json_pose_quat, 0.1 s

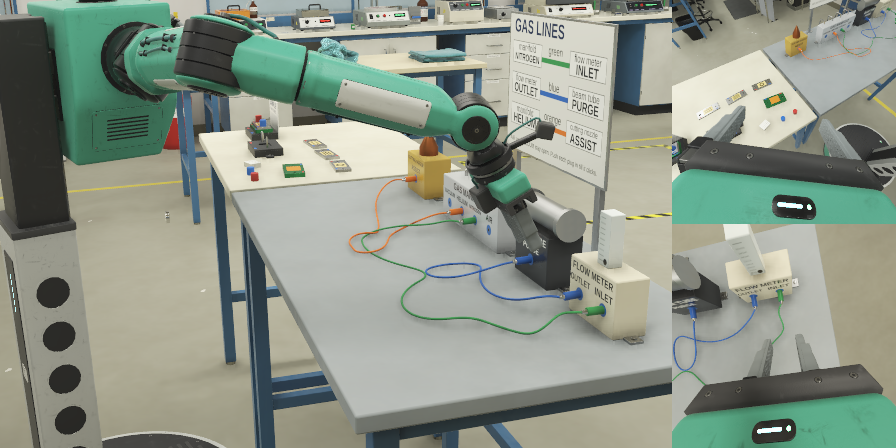R 433 -845 178, 44 -13 -89, -28 -96 0, 34. L 417 514 364, 57 -57 -59, -79 -58 -20, 110. Base. Camera -436 -1774 602, 48 83 -30, 86 -51 -3
{"right": {"position": [0.433, -0.845, 0.178], "rotation": [0.032, 0.962, -0.137, 0.234], "gripper": 0.034}, "left": {"position": [0.417, 0.514, 0.364], "rotation": [0.120, 0.774, -0.440, 0.438], "gripper": 0.110}, "base": [0.000, 0.000, 0.000]}

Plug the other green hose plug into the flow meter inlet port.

{"right": {"position": [0.432, -0.845, 0.179]}}
